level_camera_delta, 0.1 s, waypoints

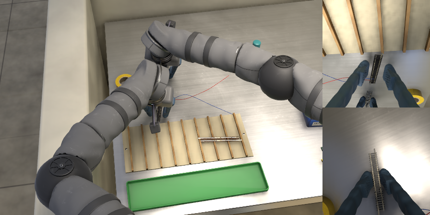R -8 934 857, 5 93 37, 99 -1 -12, 14. L -32 916 688, 4 94 34, -99 0 13, 28. Camera 956, -2 79 61, 100 2 0

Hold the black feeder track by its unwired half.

R500500500500500500493 L499519502500499500500
